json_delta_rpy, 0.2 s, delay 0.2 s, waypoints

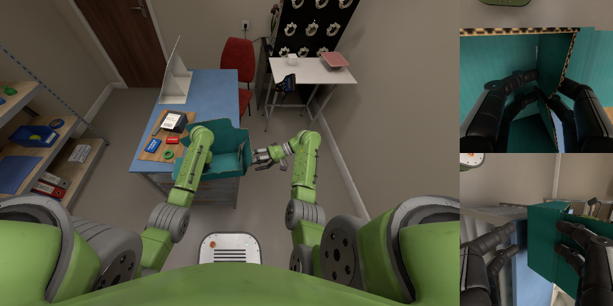R 455 -113 933, -12 82 -56, -8 55 83, 54, tips 19 -36 146, 18 35 146, -18 34 145, -18 -35 146. L 477 143 859, 1 14 -99, 0 99 14, 0, tips 19 10 146, 18 -4 144, -18 -4 144, -18 9 147. Base. Head 0 57. Camera 101 -1 1574, 54 0 -84, 0 -100 0

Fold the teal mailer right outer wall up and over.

{"right": {"position": {"x": 9.9, "y": 40.0, "z": -10.0}, "rotation": {"roll": -4.6, "pitch": -0.6, "yaw": 0.2}, "grip": 0.46, "thumb": {"thumb_x": 0.0, "thumb_y": -1.2, "thumb_z": 0.5}, "index": {"index_x": 0.0, "index_y": 2.1, "index_z": 0.4}, "middle": {"middle_x": 0.0, "middle_y": 3.8, "middle_z": 1.3}, "ring": {"ring_x": 0.0, "ring_y": -2.0, "ring_z": 0.4}}, "left": {"position": {"x": -1.9, "y": -0.7, "z": -7.2}, "rotation": {"roll": 0.0, "pitch": 0.7, "yaw": -0.2}, "thumb": {"thumb_x": 0.4, "thumb_y": -16.4, "thumb_z": -8.2}, "index": {"index_x": -2.0, "index_y": 18.0, "index_z": -10.0}, "middle": {"middle_x": -2.0, "middle_y": 16.3, "middle_z": -7.6}, "ring": {"ring_x": -2.0, "ring_y": -26.9, "ring_z": -14.5}}, "base": {"forward": 0.2, "left": -0.5, "turn_left": 0.0}, "head": {"pan": -0.5, "tilt": 0.0}}
